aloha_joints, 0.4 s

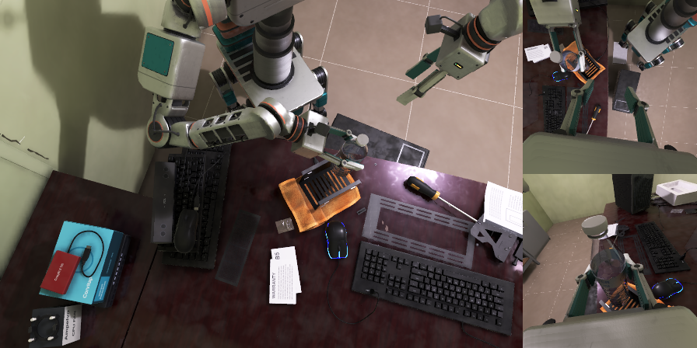R joints 48 39 -36 121 -141 68 -10, 621 -96 266, 60 68 -42, 75 -66 0, 55. L joints 122 14 -94 65 -93 122 -130, 563 45 409, -16 -24 -96, -59 80 -10, 69. Torso joints 249. Camera 764 -463 1111, -25 14 -96, 49 87 0
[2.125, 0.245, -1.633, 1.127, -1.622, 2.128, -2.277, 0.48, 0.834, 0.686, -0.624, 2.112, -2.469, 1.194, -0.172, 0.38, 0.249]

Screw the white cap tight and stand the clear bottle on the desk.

[2.024, 0.475, -1.521, 1.277, -1.517, 2.052, -1.994, 0.52, 0.757, 0.824, -0.474, 2.011, -2.322, 1.120, -0.278, 0.36, 0.250]
